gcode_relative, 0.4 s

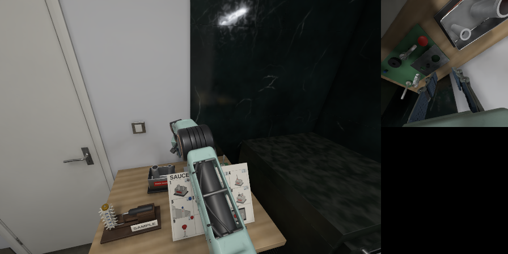R 769 -11 184, 34 -17 -93, 44 90 0, 47. Base. Camera 10 115 755, 88 -20 -43, -22 -98 0

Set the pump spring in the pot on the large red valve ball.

G91 G1 X10.7 Y-91.0 Z-23.3 A-0.7 B-1.5 C1.4 S47.0
